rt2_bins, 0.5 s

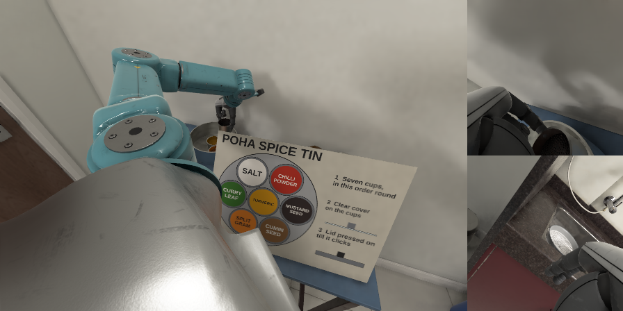R 414 -500 999, 0 -1 -100, 67 -74 0, 96, tips 15 -12 123, 21 106 124, 4 106 125. L 293 674 954, 0 0 -100, 35 -94 0, 35, tips 15 -12 124, 15 -81 125, 6 -45 63. Base. Head 68 45. Camera 87 75 1398, 26 66 -71, 93 -37 0

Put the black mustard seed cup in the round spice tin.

0 128 128 128 128 128 128 0 128 128 128 128 128 128 128 128 128 129 129 90 127 127 130 202 128 128 128 128 128 128 128 128 128 128 128 128 128 128
